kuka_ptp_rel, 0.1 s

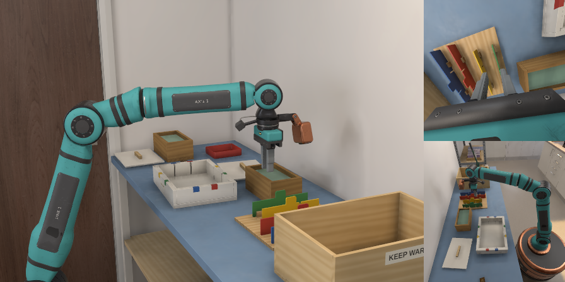R joints 5 14 73 0 93 -19, 793 -58 171, 0 1 -100, -25 97 1, 27. Base. Camera 521 -1769 703, 6 97 -25, 100 -7 -3

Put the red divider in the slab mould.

PTP_REL {A1 1.05, A2 1.84, A3 -2.01, A4 -0.13, A5 0.34, A6 -1.78}
